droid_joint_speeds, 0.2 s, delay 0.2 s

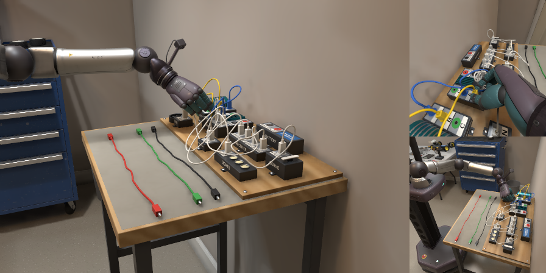R joints -67 103 -91 78 62 47 107, 692 134 885, 67 0 -74, 4 -100 3, 0, tips 17 37 124, 16 58 125, 7 45 63, -10 43 56, -22 42 51. Torso joints 692. Base. Camera 265 -842 1190, 36 87 -34, 92 -39 -2

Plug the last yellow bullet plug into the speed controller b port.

[0.02, -0.05, 0.02, 0.00, 0.02, -0.01, -0.05, 1.00, -0.008, -0.111, 0.043, -0.020, 0.108, 0.048, 0.000, -0.005, 0.035, 0.000, -0.011, 0.037, 0.001, -0.011, 0.014, 0.000, 0.000, 0.000, 0.00]
